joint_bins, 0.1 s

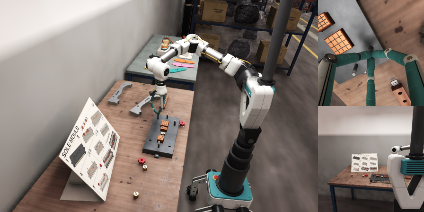R joints 115 34 -114 92 -75 77 -59, 553 -94 86, 0 0 -100, 38 -92 0, 0, tips 0 -5 200, 6 4 200, -7 4 200. Torso joints 284. Base. Camera 527 1080 900, 2 -84 -55, -100 -6 7

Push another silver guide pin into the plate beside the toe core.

129 128 126 128 128 126 128 0 128 130 127 124 126 127 131 127 127 127 128 128 128
